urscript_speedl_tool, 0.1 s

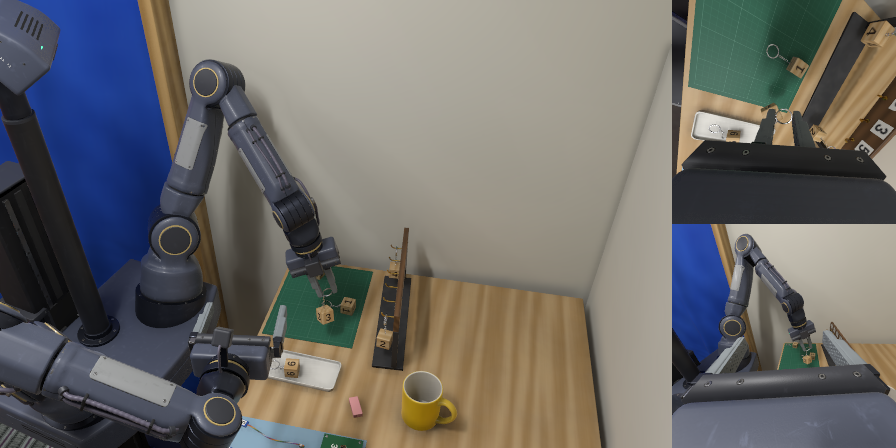R -160 709 690, 8 7 99, 100 -1 -8, 110. L -40 951 998, 27 96 -3, 96 -27 10, 24. Camera 1883, -1 61 79, 100 2 0

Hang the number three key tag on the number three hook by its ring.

speedl(in_tool([0.000, 0.000, 0.000, 0.00, 0.00, 0.00]), a=5) # right
rq_move(0) # right
speedl(in_tool([0.014, 0.066, 0.008, -0.50, 0.02, 1.41]), a=5) # left
rq_move(255) # left
